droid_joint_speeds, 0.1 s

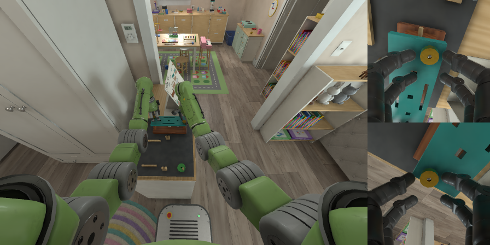R joints -21 46 10 52 124 136 115, 644 -13 121, 3 -6 -100, 84 55 -1, 34, tips 18 -25 147, 18 25 147, -18 25 147, -18 -25 147. L joints 2 42 16 48 55 -135 -121, 673 195 122, 1 -7 -100, 98 17 0, 34, tips 19 25 146, 18 -25 146, -18 -24 147, -18 25 147. Torso joints 736. Base. Camera 123 -9 756, 62 2 -79, 2 -100 -1

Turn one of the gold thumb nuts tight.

[-0.01, -0.10, 0.17, -0.07, 0.26, -0.26, -1.97, 0.73, 0.000, 0.000, 0.000, 0.000, 0.000, 0.000, 0.000, 0.000, 0.000, 0.000, 0.000, 0.000, 0.01, -0.08, 0.21, -0.18, -0.27, 0.30, 1.86, 0.73, 0.000, 0.000, 0.000, 0.000, 0.000, 0.000, 0.000, 0.000, 0.000, 0.000, 0.000, 0.000, 0.000, 0.000, 0.000, 0.00]
